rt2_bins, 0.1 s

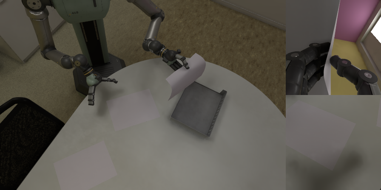R 556 -2 866, 69 37 -62, 54 -83 11, 126, tips 0 -102 125, 23 102 129, 0 102 129, -23 103 129. L 590 464 1024, 86 49 13, -20 8 98, 0, tips 0 3 142, 23 -12 147, 0 -12 148, -23 -11 147. Camera 1068 5 1934, -38 18 -91, 29 96 6

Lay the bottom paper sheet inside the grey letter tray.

0 128 128 128 128 128 128 0 128 128 128 128 128 128 128 128 128 128 128 128 145 136 128 125 136 134 254 128 128 128 128 128 128 128 128 128 128 128 128
